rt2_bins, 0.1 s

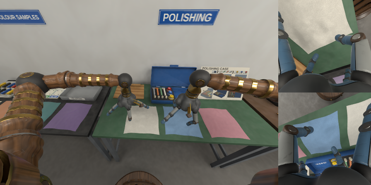R 485 -258 980, 0 -1 -100, 90 43 -1, 93, tips 0 -62 179, 145 0 159, 0 50 179, -145 0 159. L 537 97 926, 0 0 -100, -97 -25 0, 86, tips 0 60 179, 146 0 157, 0 -46 179, -145 0 158. Base. Camera 120 2 1493, 75 3 -66, 4 -100 0

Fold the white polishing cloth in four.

0 134 142 123 130 128 118 157 128 132 128 128 128 128 128 130 128 128 128 128 128 128 124 128 128 128 162 128 125 128 128 128 128 128 130 128 128 128 128 128 128 128
